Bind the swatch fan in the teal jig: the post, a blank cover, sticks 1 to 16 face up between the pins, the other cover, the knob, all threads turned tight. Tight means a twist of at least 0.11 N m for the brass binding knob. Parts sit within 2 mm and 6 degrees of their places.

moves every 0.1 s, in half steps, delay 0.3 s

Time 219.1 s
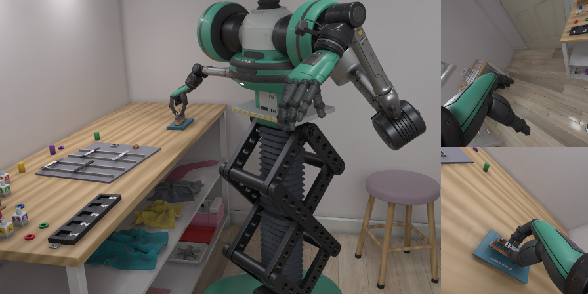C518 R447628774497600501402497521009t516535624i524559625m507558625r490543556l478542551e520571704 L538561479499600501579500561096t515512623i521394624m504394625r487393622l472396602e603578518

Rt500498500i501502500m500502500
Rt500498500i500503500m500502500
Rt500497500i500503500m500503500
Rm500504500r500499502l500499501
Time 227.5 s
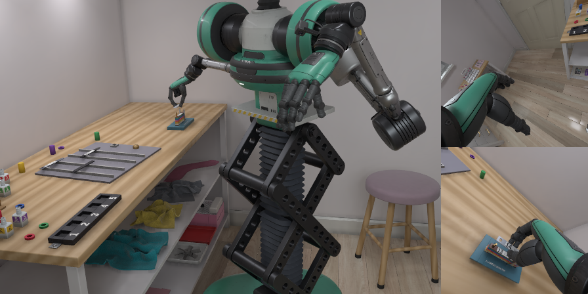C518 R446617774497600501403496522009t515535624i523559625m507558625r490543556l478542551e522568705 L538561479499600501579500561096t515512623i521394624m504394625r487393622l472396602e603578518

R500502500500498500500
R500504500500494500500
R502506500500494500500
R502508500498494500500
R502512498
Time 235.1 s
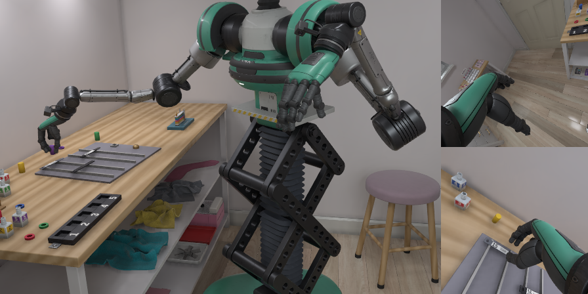C518 R342626645498600502407497537021t515529625i523564625m506565626r490540566l479539560e448579663 L538561479499600501579500561096t515512623i521394624m504394625r487393622l472396602e603578518

R502506500
hold
hold
hold
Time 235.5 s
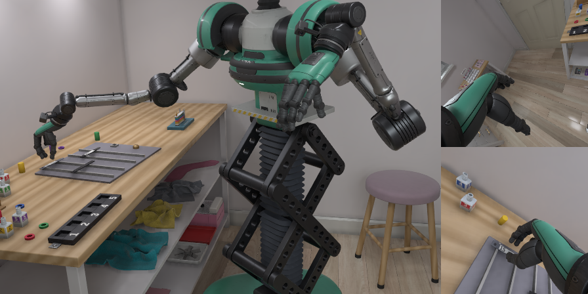C518 R340630642497600502407497537021t515529625i523564625m506565626r490540566l479539560e446578658 L538561479499600501579500561096t515512623i521394624m504394625r487393622l472396602e603578518

R500512498
R500524498500502500500
R500530498
R500528500
R500520500
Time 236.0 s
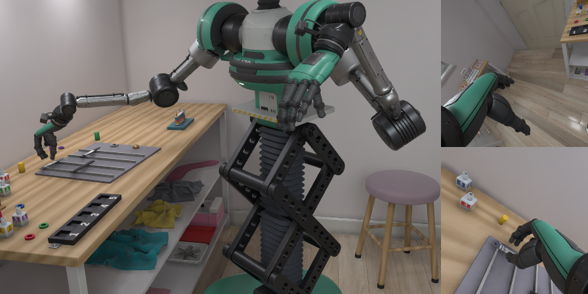C518 R340631642497600501407497537021t515529625i523564625m506565626r490540566l479539560e446578658 L538561479499600501579500561096t515512623i521394624m504394625r487393622l472396602e603578518

R500512500
hold
Rt500504500i500497500m500496500
Rt500506500i500495500m500494500
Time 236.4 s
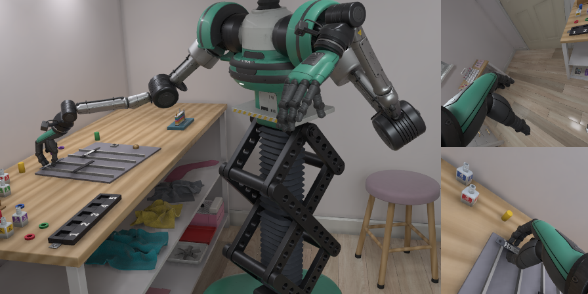C518 R340637642498600502407497538021t515529625i523564625m506565626r490540566l479539560e446578656 L538561479499600501579500561096t515512623i521394624m504394625r487393622l472396602e603578518

Rt500506500i500495500
Rt500506500i500495500m500494500
Rt500502500i500498500m500499500
Rt501508498i500497499m500496498r500500499l500500499
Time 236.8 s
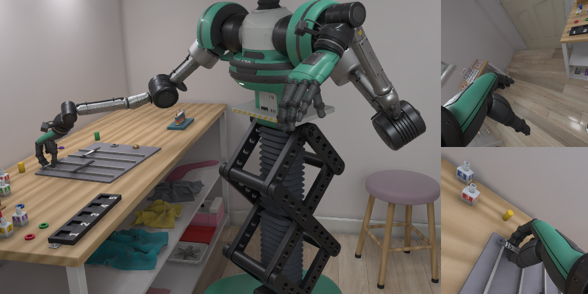C518 R340638642497600502407497538015t515531625i523562625m506562626r490540566l479539560e446578656 L538561479499600501579500561096t515512623i521394624m504394625r487393622l472396602e603578518

Rt501515494i499494497m500494496r500500497l500500497
Rt502519493i498492497m500491496l501500497
R500490500r500500497
R500474502i498491497m499491496r500500497l501501498
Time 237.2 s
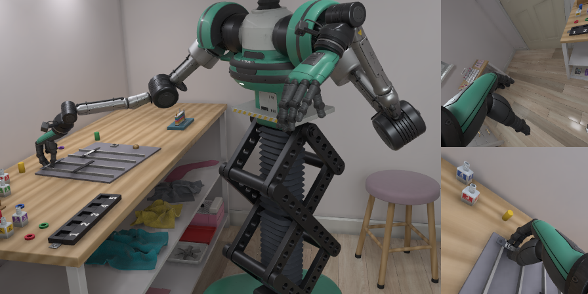C518 R340637642497600502407497538011t515534625i524559626m506559626r490540565l479539559e446578656 L538561479499600501579500561096t515512623i521394624m504394625r487393622l472396602e603578518

R507454509t501517494i499490497l500500498
R516440519r500500497l500500498
R534440541i499491497r500500497l500500498
R549448562
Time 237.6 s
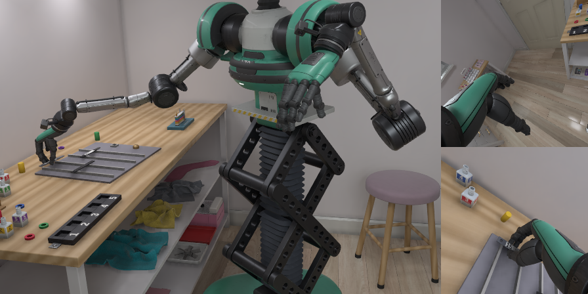C518 R340634642497600502407497538009t515535624i523559625m507559625r490540562l479540556e446578657 L538561479499600501579500561096t515512623i521394624m504394625r487393622l472396602e603578518

R561458575500498500500r500501497l500501498
R563466581500496500500
R565474583
R567478583500498498500r499501499l500501499
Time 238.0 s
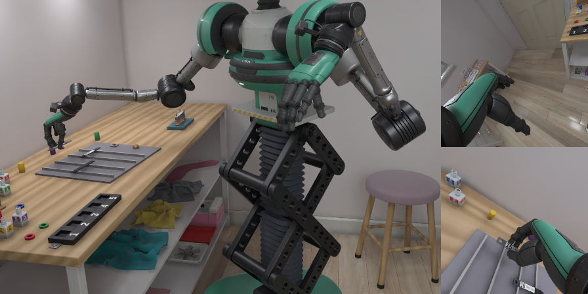C518 R348622652497600502407496538009t515535624i524559626m506559625r490540559l479540553e452581668 L538561478499600501579500561096t515512623i521394624m504394625r487393622l472396602e603578518

R567480585500498498500
R567484585500496498500e571498556
R567490585r500502499l500501499e574498548
R570494586500498498500e577498538
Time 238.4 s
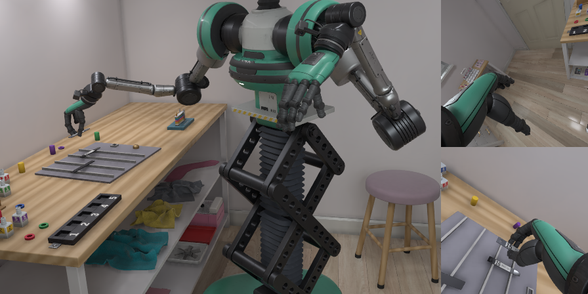C518 R362616669497600501407496536009t515535624i524559626m506559625r490541557l478541552e466583684 L538561479499600501579500561096t515512623i521394624m504394625r487393622l472396602e603578518

R570496586500496498500
R567498585
R567500585500498500500
R567500585500496500500
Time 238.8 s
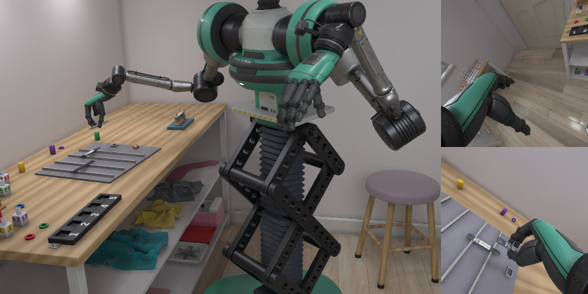C518 R377614687497600501406497533009t515535624i524559626m506559625r490543556l478542551e482583694 L538561479499600501579500561096t515512623i521394624m504394625r487393622l472396602e603578518

R567502585
R567502585502496500500
R567500585
R567500585500498500500
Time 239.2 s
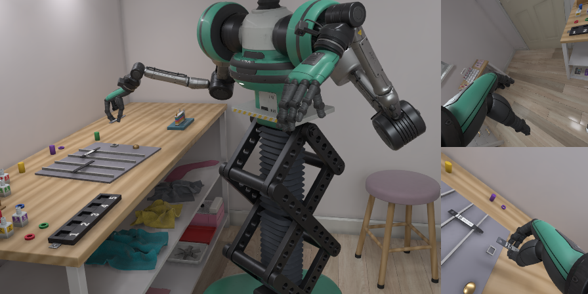C518 R391614706497600501405497531009t515535624i524559626m506559625r490543556l478542551e498582698 L538561479499600501579500561096t515512623i521394624m504394625r487393622l472396602e603578518

R567500583500498500500
R567500585500496498500
R567500585
R569500584500498500500
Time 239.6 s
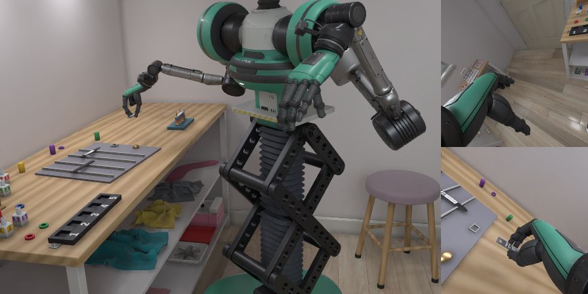C518 R406614724496600501404496529009t515535624i524559626m506559625r490543556l478542551e511579699 L538561479499600501579500561096t515512623i521394624m504394625r487393622l472396602e603578518

R567500583500498500500
R567502583500498500500
R567500585500498500500
R567500585
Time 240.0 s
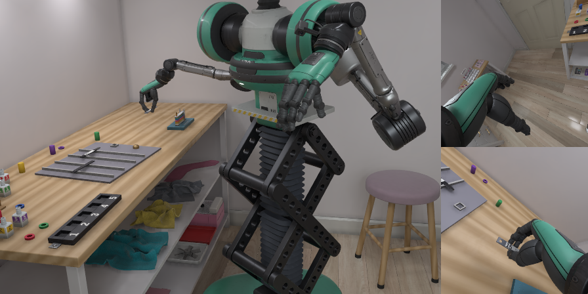C518 R421614742497600501404497526009t515535624i524559626m506559625r490543556l478542551e520575700 L538561479499600501579500561096t515512623i521394624m504394625r487393622l472396602e603578518

R567504583
R565508577502498500500
R552510564
R538512547
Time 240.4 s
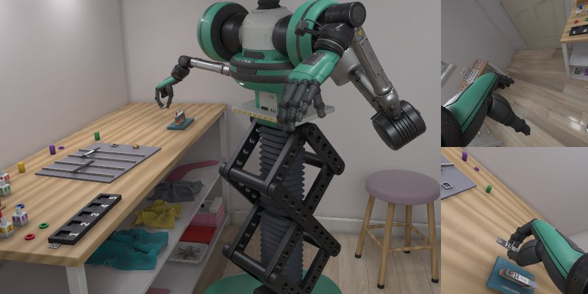C518 R435614760496600501403496525009t515535624i524559626m506559625r490543556l478542551e524572701 L538561479499600501579500561096t515512623i521394624m504394625r487393622l472396602e603578518

R523510530500500498500
R513506517
R507502507
hold
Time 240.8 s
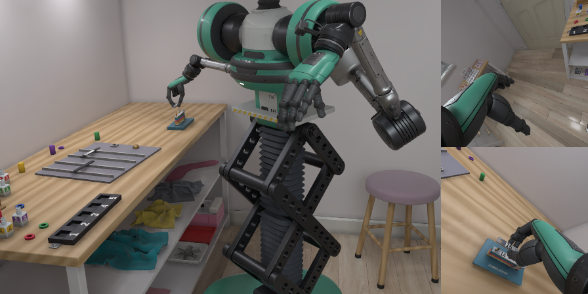C518 R445617772496600501403496524009t515535624i524559626m506559625r490543556l478542551e523569703 L538561479499600501579500561096t515512623i521394624m504394625r487393622l472396602e603578518

hold
R500500500
hold
hold
hold
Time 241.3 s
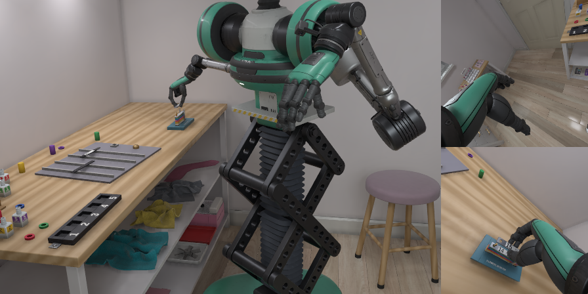C518 R447617774497600501403497524009t515535624i524559626m506559625r490543556l478542551e523569704 L538561479499600501579500561096t515512623i521394624m504394625r487393622l472396602e603578518

R500502500
R500506500
R500510500
R500512500
R500514500
R500514500
R500514500
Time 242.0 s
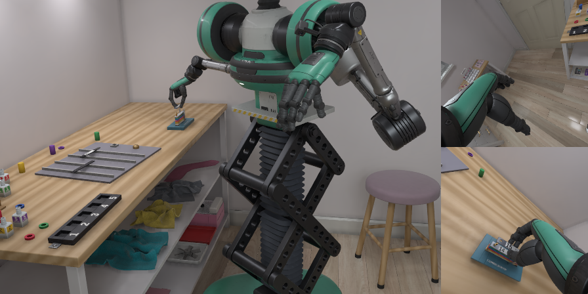C518 R447619774497600501403497524009t515535624i524559626m506559625r490543556l478542551e522569704 L538561479499600501579500561096t515512623i521394624m504394625r487393622l472396602e603578518

R498512500
R498510500
R500506500t502517494i498490496
R500506500
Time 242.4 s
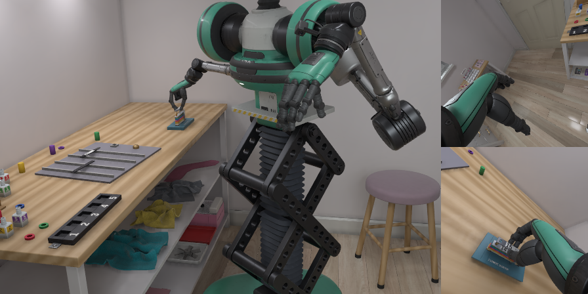C518 R447622774497600501403497524009t515535624i524559626m506559625r490543556l478542551e522570703 L538561479499600501579500561096t515512623i521394624m504394625r487393622l472396602e603578518

hold
hold
hold
R502502500
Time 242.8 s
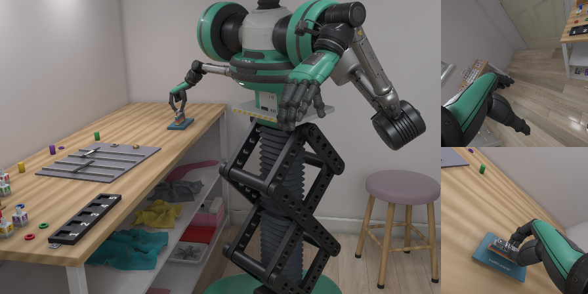C518 R447623774497600501403497524009t515535624i523558625m506559625r490543556l478542551e521571703 L538561479499600501579500561096t515512623i521394624m504394625r487393622l472396602e603578518

R502504500
R500506500
R500504500
R500504500
R500504500
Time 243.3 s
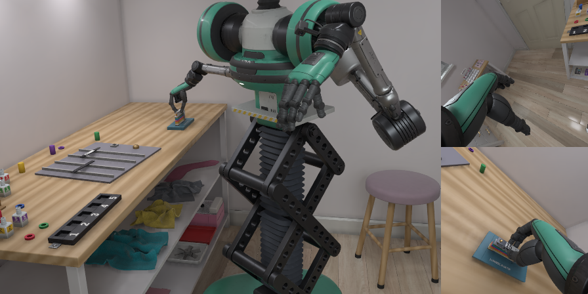C518 R447624774497600501403497524009t515535624i523558625m506559625r490543556l478542551e521571703 L538561479499600501579500561096t515512623i521394624m504394625r487393622l472396602e603578518

R498504500
hold
R500502500
hold
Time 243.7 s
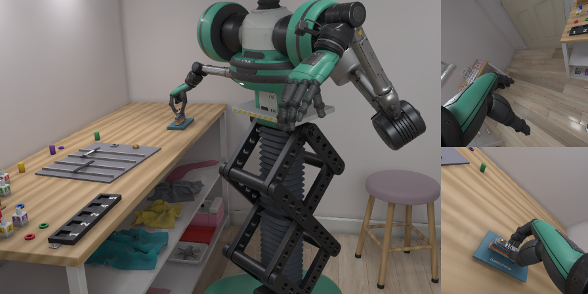C518 R447625774497600501403497524009t515535624i523558625m506559625r490543556l478542551e521571703 L538561479499600501579500561096t515512623i521394624m504394625r487393622l472396602e603578518

hold
hold
R500502500
R500504500
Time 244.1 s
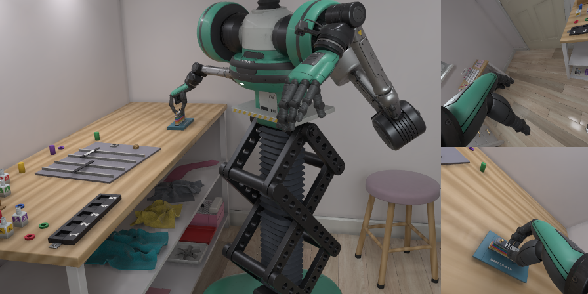C518 R447626774497600501403497524009t515535624i523558625m506559625r490543556l478542551e520571703 L538561479499600501579500561096t515512623i521394624m504394625r487393622l472396602e603578518

R500506500
R500506500t502514496i499493498m500494498
Rt501505499i500498499m500498499
Rt500499500i500501500m500501500
Rt500499500i500501500m500501500
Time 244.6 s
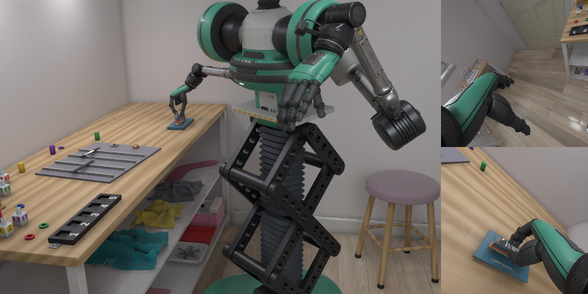C518 R447627774497600501403497524009t515535624i523558625m506559625r490543556l478542551e520572703 L538561479499600501579500561096t515512623i521394624m504394625r487393622l472396602e603578518

Rt500498500i500502500m500502500
Rt500498500i500502500m500502500
Rt500496500i500504500m500504500
Rr500499502l500499501
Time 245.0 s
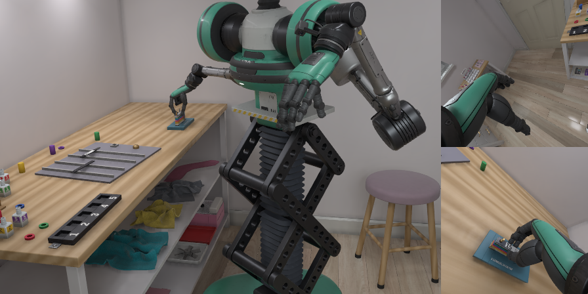C518 R447627774497600501403497524013t515532625i524560625m506560626r490543556l478542551e520572703 L538561479499600501579500561096t515512623i521394624m504394625r487393622l472396602e603578518

Rt500498500r500496504l501497503
R500494500r500499505l500499504
R498474496r500499503l500499503
R491456489r500501505l501499506
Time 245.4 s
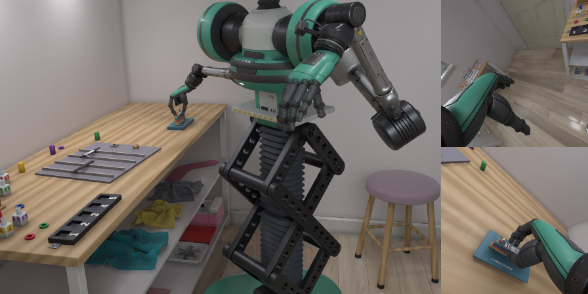C518 R447627774497600501403497524020t515529625i524564625m506564626r490543557l478541551e520572703 L538561479499600501579500561096t515512623i521394624m504394625r487393622l472396602e603578518

R477452470
R459460447
R444476427r500500502
R435488415500502500500r500499501
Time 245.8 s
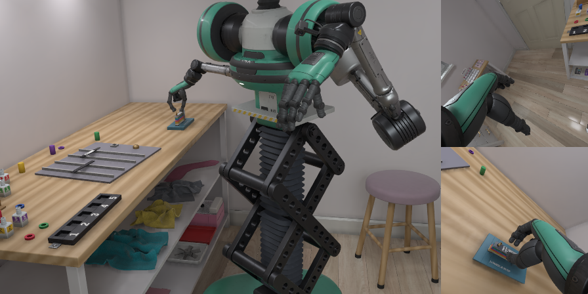C518 R445621772497600501403497524021t515528625i524564625m507564626r490541563l478539557e522571703 L538561479499600501579500561096t515512623i521394624m504394625r487393622l472396602e603578518

R432496409r500499501
R432500409498502500500r500499501
R430500410498504500500
R430498410
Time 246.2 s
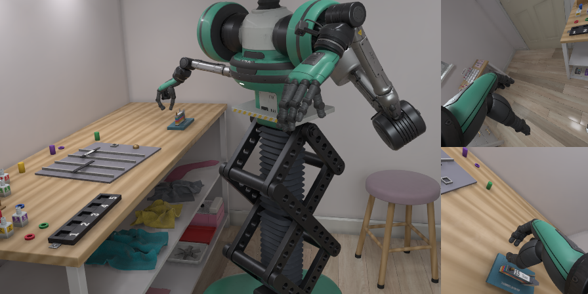C518 R433616756497600502403497525021t515528625i524564625m507564626r490541565l479539559e524572701 L538561479499600501579500561096t515512623i521394624m504394625r487393622l472396602e603578518

R430498410500504500500
R432500409
R432500409500504502500
R432500411
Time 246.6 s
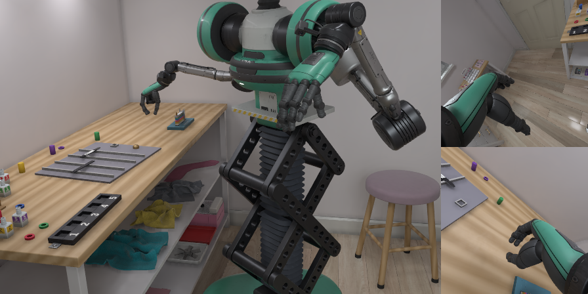C518 R419616737497600501404497527021t515528625i524564625m507564626r490540566l479539559e521576699 L538561479499600501579500561096t515512623i521394624m504394625r487393622l472396602e603578518

R430498410500504500500e448516496
R432500409
R432502409498504500500
R432506411
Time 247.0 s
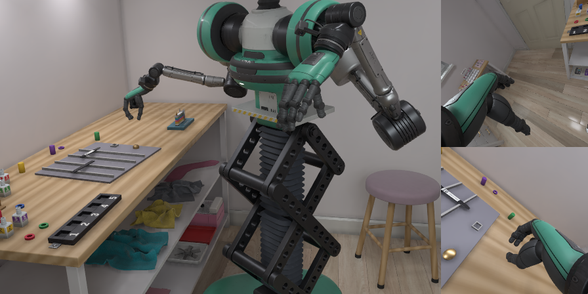C518 R404617718497600501405497530021t515528625i524564625m507564626r490540566l479539559e513581697 L538561479499600501579500561096t515512623i521394624m504394625r487393622l472396602e603578518

R432508411500504500500
R432514411
R432520411500502502500
R434526413500502502500
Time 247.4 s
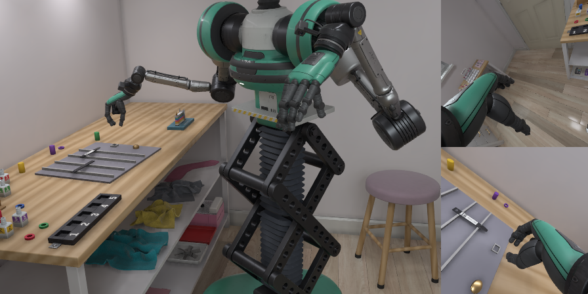C518 R389618698497600501406497533021t515528625i524564625m507564626r490540566l479539559e499584695 L538561479499600501579500561096t515512623i521394624m504394625r487393622l472396602e603578518

R441532419e437508467
R448534430500502500500e445506469
R464532453e464506473
R480524474e482504481
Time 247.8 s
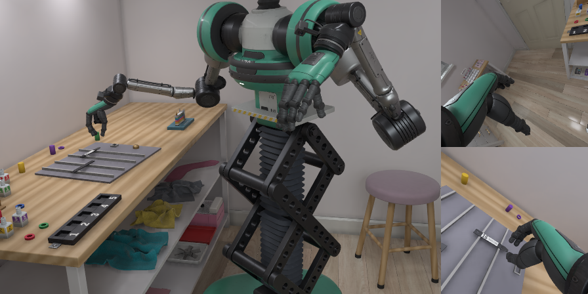C518 R375622680497600502406497535021t515528625i524564625m507564626r490540566l479539559e484587689 L538561479499600501579500561096t515512623i521394624m504394625r487393622l472396602e603578518

R493518489
R500510496
R502506500
hold
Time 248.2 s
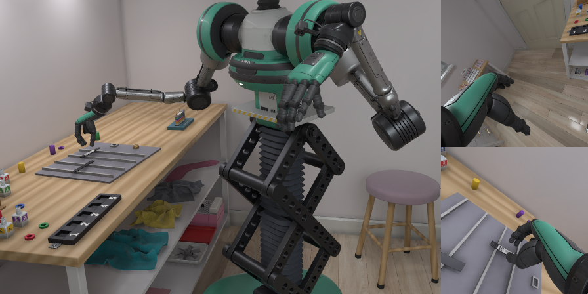C518 R368629671497600502407497535021t515528625i524564625m507564626r490540566l479539559e475588683 L538561478499600501579500561096t515512623i521394624m504394625r487393622l472396602e603578518

hold
hold
R500506502
R500514502
R500524500
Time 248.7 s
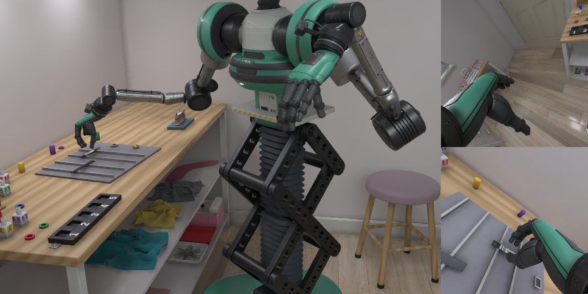C518 R368630670497600502407497535021t515528625i524564625m507564626r490540566l479539559e475588683 L538561479499600501579500561096t515512623i521394624m504394625r487393622l472396602e603578518

R500528500
R500526502
R500518500
R500512500
